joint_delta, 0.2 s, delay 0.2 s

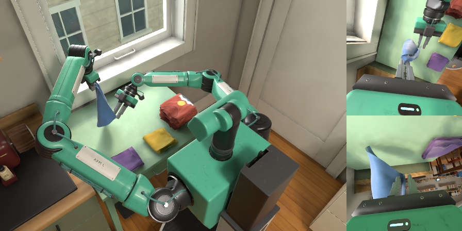R joints 82 21 -81 78 124 -57 -56, 642 92 898, -15 80 -57, -98 -19 0, 19. L joints 120 28 -103 74 -67 87 -36, 696 154 1083, 16 -11 -98, -97 -17 -14, 4. Torso joints 489. Base. Camera -249 470 1912, 51 -44 -74, -64 -77 1

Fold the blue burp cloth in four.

R498493504488494497496486 L500500500501500499500502 B500500500
